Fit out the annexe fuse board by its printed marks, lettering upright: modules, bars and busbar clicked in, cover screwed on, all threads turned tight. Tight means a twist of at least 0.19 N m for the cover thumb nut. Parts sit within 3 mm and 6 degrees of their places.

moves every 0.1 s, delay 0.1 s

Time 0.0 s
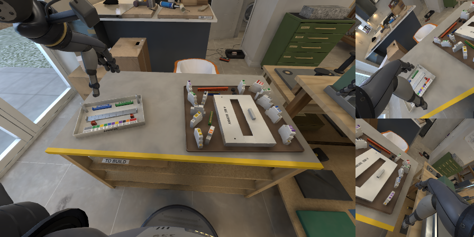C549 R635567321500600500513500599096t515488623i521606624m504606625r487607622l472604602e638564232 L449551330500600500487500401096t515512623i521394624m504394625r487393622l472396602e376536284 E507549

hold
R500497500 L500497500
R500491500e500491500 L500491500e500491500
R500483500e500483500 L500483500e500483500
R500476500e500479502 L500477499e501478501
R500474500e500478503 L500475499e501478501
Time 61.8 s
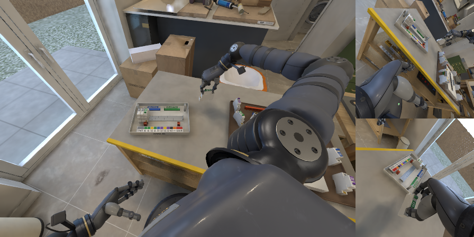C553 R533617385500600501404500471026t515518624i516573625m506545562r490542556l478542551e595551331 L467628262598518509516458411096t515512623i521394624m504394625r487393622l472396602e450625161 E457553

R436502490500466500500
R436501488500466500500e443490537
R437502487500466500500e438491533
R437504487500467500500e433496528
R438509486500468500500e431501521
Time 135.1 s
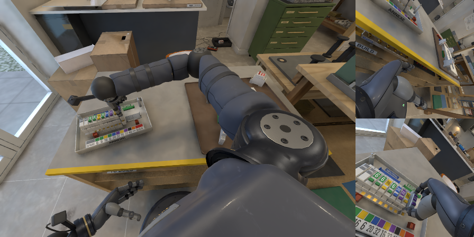C553 R432614349501600500461501592025t515519624i515574626m507545562r490543555l478542551e518559351 L467629262598518509516458411096t515512623i521394624m504394625r487393622l472396602e451625161 E457553

R500508500
R500509500
R500512499
R501516499
R501520500499500499500
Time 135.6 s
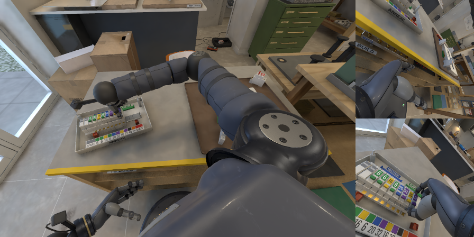C553 R431617349500600500461500592025t515519624i515574626m507545562r490543555l478542551e518561351 L467629263598518509516458410096t515512623i521394624m504394625r487393622l472396602e450625162 E457553

R502520500
hold
R502516499e500501500
R502508500
R502503499t500508499i501492499
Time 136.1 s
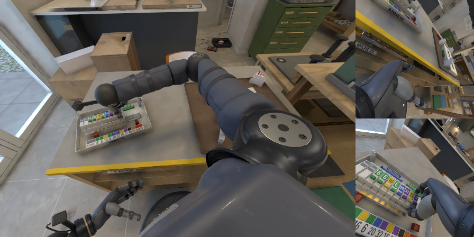C553 R431618349499600501461499592025t515519624i515573625m507545562r490543555l478542551e517561352 L467629263598518509516458410096t515512623i521394624m504394625r487393622l472396602e450625162 E457553

R502501499t500501500i500499500
R502500500t500499500i500501500
Rt500497500i500502500
Rt500496500i500503500
Rt500493500i500507500m500499502r500499502l500499501
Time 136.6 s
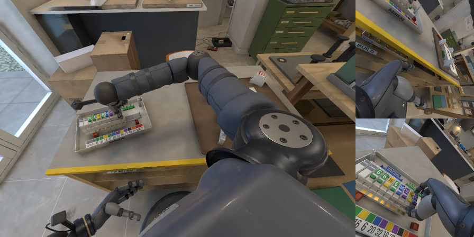C553 R432617349501600500461501592029t515516624i515576625m507545562r490543555l478542551e518560351 L467629262598518509516458411096t515512623i521394624m504394625r487393622l472396602e451625162 E457553

Ri500509500m500498507r500499504l500499503
Ri500508500m500498507r500498507l500499504
Ri501505500m500499507l501498506
R501494500i501501500m500500505
R502480500i500498500m500501504r500500502l500500502
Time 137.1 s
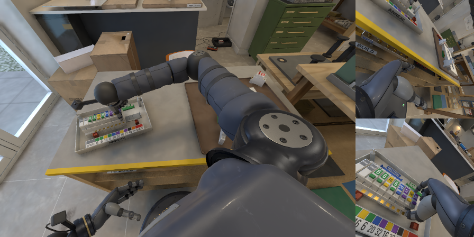C553 R432617349501600499461501592039t515510624i515586625m507543571r490540562l478540556e518560351 L467629262598518509516458411096t515512623i521394624m504394625r487393622l472396602e451625161 E457553

R512472504500502500500r500500502l500500502
R531475511500505500500r500500502
R549483517500508500500i500499500r500500502e543490507
R559489520500510500500e553492505
R562494521500510500500e559494501
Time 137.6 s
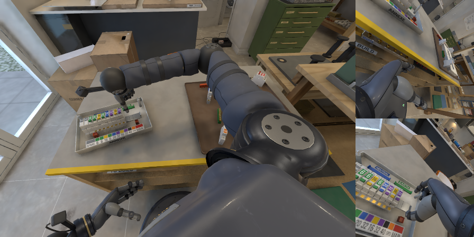C553 R448606354501600500470501595039t515510624i515584625m507544574r490540565l478540559e536554354 L467629262598518509516458411096t515512623i521394624m504394625r487393622l472396602e451625161 E457553

R563495521500510500500e561494496
R563494521500510499500
R563494521500510499500
R562495521500510500500
R562496521500510500500
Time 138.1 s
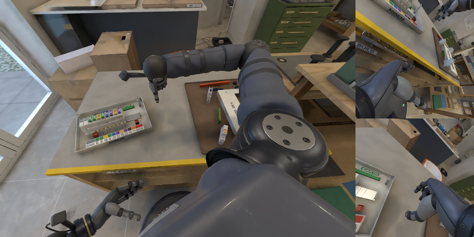C553 R483602366500600500488500599039t515510624i515584625m507544574r490540566l478540559e570552348 L467629262598518509516458411096t515512623i521394624m504394625r487393622l472396602e451625161 E457553

R563496521500511499500
R563496521500511499500
R563497521500510500500
R563499522500510500500
R560500521500510499500
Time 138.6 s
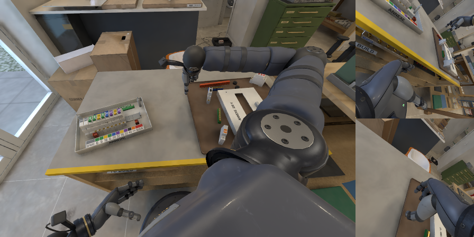C553 R518601377500600500508500600039t515510624i515584625m507544574r490540566l478540559e596549330 L467629262598518509516458411096t515512623i521394624m504394625r487393622l472396602e451625161 E457553

R555502519500509499500e527497471
R546504516500508500500e520499476
R535508512501506500500e515500482
R523509507501504500500
R510505503
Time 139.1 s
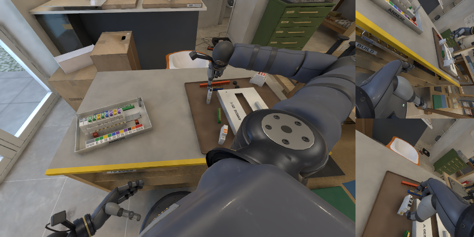C553 R543603386500600500523500597039t515510624i515584625m507544574r490540566l478540559e606548317 L467629262598518509516458411096t515512623i521394624m504394625r487393622l472396602e450625161 E457553

hold
hold
hold
R500500500
hold
hold
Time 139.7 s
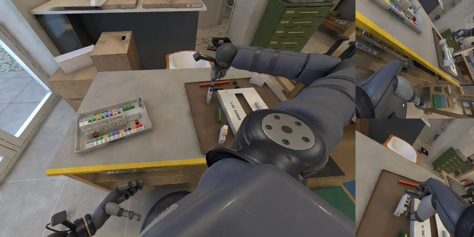C553 R545604386500600500524500597039t515510624i515584625m507544574r490540566l478540559e606548317 L467629262598518509516458411096t515512623i521394624m504394625r487393622l472396602e451625161 E457553

R500510500
R500520500
R500523501
R500521501t500503500i500496500
R500517499t500504500i500495500
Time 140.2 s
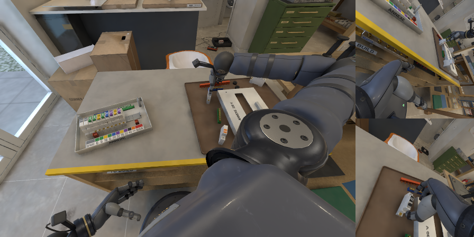C553 R545613387500600500524500597038t515510624i515583625m507544574r490540566l478540559e606548319 L467629262598518509516458411096t515512623i521394624m504394625r487393622l472396602e451625161 E457553

R500513499t500504500i500495500
Rt500504500i500495500
R500502500t500504500i500495500
Rt500504500i500495500
Rt500504500i500495500
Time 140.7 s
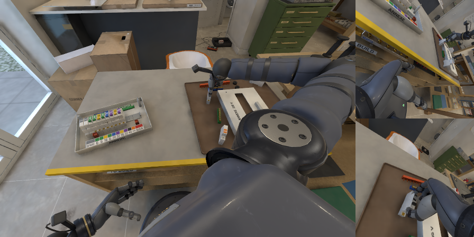C553 R545617386500600500524500597028t515516625i515575626m507544574r490540566l478540559e605548319 L467629262598518509516458411096t515512623i521394624m504394625r487393622l472396602e451625161 E457553

Rt500499500i500499500
Rt500505499i501494499
Rt500511498i501489498m500500497r500500497l501500498
Rt501515497i502486497
R499497500500499500500m500500497r500500497l501501497
R494487498t501515498i501485497m500500497r500500497
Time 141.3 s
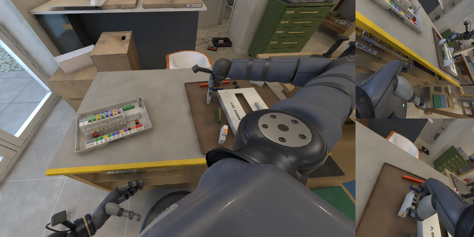C553 R545617386500600500524500597026t515518624i515573625m507544571r490540563l479540557e605548319 L467629262598518509516458411096t515512623i521394624m504394625r487393622l472396602e451625161 E457553

R486478495500498500500i501485497m500500497l500500498
R470478490500495500500m500500497r500500497l500500498
R456483485500492500500
R446487482500491500500m500500497r500501497l500501498
R441489481500490500500
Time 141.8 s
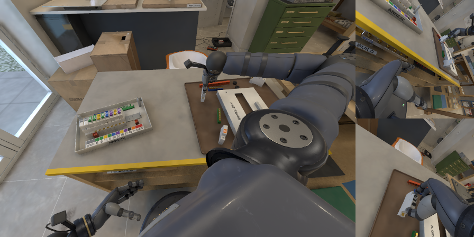C553 R532608382500600500516500599025t515518624i515573625m507544567r490540560l479540554e602549324 L467629262598518509516458411096t515512623i521394624m504394625r487393622l472396602e451625162 E457553

R439491480500490500500m500500497r500501498l500501498
R440492480499490500500
R440493480499490500500e456501532
R439494480500490500500m500501499r500501499l500500499e451499530
R439494480500489500500e449500526
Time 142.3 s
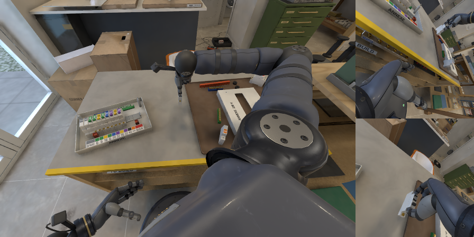C553 R496603370500600500495501600025t515518624i515573625m507544564r490541557l478542552e575551345 L467629262598518509516458411096t515512623i521394624m504394625r487393622l472396602e451625161 E457553

R440494480500489500500e447499522
R440493480500490501500
R440494480500490501500
R440497479500490500500
R442502480500490500500
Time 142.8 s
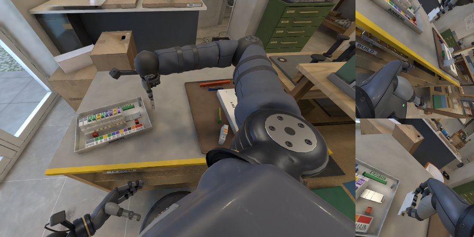C553 R462599360501600500475501597026t515518624i515573625m507545563r490542556l478542551e544550354 L467628262598518509516458411096t515512623i521394624m504394625r487393622l472396602e450625162 E457553

R448509482500491501500e452502500
R457515485500493501500
R471518490500495501500
R483519494500497501500
R493512498
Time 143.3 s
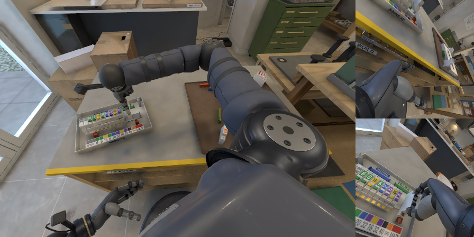C553 R439607352501600499462501593026t515518624i515573625m507545563r490542556l478542551e525555353 L467629262598518509516458411096t515512623i521394624m504394625r487393622l472396602e451625162 E457553

hold
hold
hold
hold
R497503500501499499500
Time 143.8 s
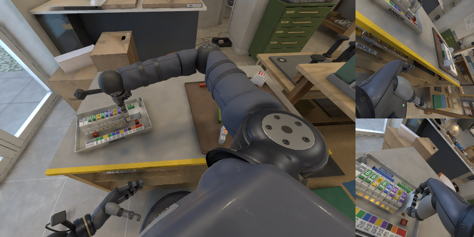C553 R438609351500600500462500593026t515518624i515573625m507545563r490542556l478542551e525555353 L467629262598518509516458411096t515512623i521394624m504394625r487393622l472396602e451625161 E457553

R495506499
R495509499
R496510499
R498510498
R499508499
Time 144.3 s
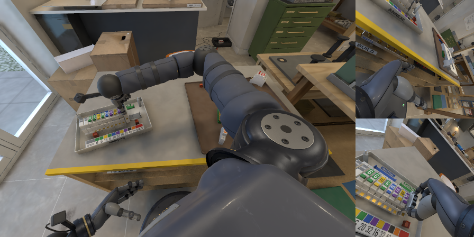C553 R436613351501600500461500592026t515518624i515573625m507545563r490542556l478542551e522558352 L467629262598518509516458411096t515512623i521394624m504394625r487393622l472396602e451625161 E457553

R500508500
R500508499
R500510499
R500513500
R501517500
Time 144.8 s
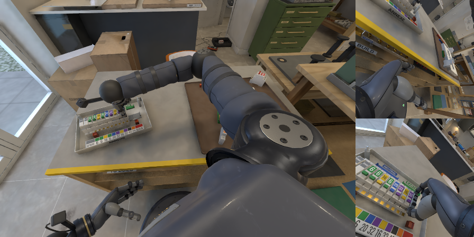C553 R435617351500600501461499592026t515518624i515573625m507545563r490542556l478542551e522560352 L467629262598518509516458410096t515512623i521394624m504394625r487393622l472396602e450625162 E457553

R501519500
R502519500
R502517500
R502510500e499498500
R502504500t501512498i502489498e499497500
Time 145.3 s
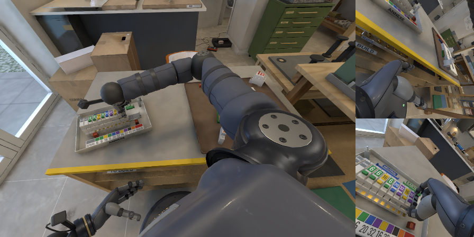C553 R435618352499600501462498592026t515518624i515572625m507545563r490542556l478542551e521560353 L467629263598518509516459410096t515512623i521394624m504394625r487393622l472396602e450625162 E457553

R502501500t500504500i500496500e500498500
R501499500499500499500t500499500i500501500
Rt499498500i499502500
Rt500497500i500503500
Rt500496500i500504500
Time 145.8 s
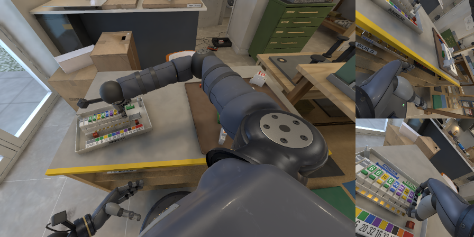C553 R436617351501600500462500592030t515515624i514575625m507545563r490542556l478542551e522559352 L467629262598518509516458411096t515512623i521394624m504394625r487393622l472396602e451625161 E457553

Rt500494500i501508500m500499505r500500503l501498502
Rt500496500m500499506r500499504l501498505
Rm500500506r500498507l501498505
R501497500m500500506l500499502
R502486500500499500500m499499505r500499505l500500502
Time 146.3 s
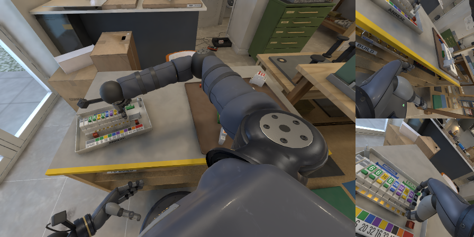C553 R436617351501600500462500592038t515510625i515583625m507544569r490540562l479539556e522559352 L467629262598518509516458411096t515512623i521394624m504394625r487393622l472396602e451625161 E457553

R507474498500496500500r500500502l500500502
R524473494500486500500m500500502r500500502
R543479490500475500500l500500502
R557487487500466500500
R564492485500462500500
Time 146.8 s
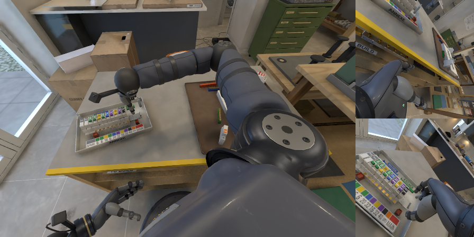C553 R449606348501600501438500578038t515510625i515583625m506544574r490540566l478539558e537554354 L467629262598518509516458411096t515512623i521394624m504394625r487393622l472396602e451625161 E457553

R564495484499462499500
R562496485499462499500
R558496486499464500500
R555496487499467500500
R552496488499468500500
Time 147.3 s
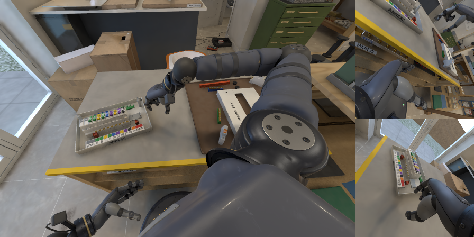C553 R485603339500600501401500515038t515510625i515583625m506544574r490540566l478539559e589550336 L467629262598518509516458411096t515512623i521394624m504394625r487393622l472396602e450625161 E457553

R551496488499468499500
R552496488499468499500e534499464
R557497488499465499500e530501464
R562498486498462500500e525502465
R565498485498460500500e521502467
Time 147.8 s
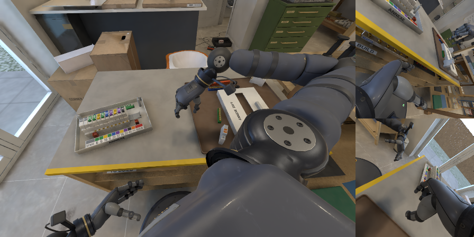C553 R516600332500600501412500452038t515510625i515583625m506544574r490540566l478539559e608549315 L467628262598518509516458410096t515512623i521394624m504394625r487393622l472396602e450625162 E457553

R565500485499460499500e515503470
R561501486499463498500e512501476
R555502487498467498500e509499480
R543506491499474498500e505500485
R531510494499481499500
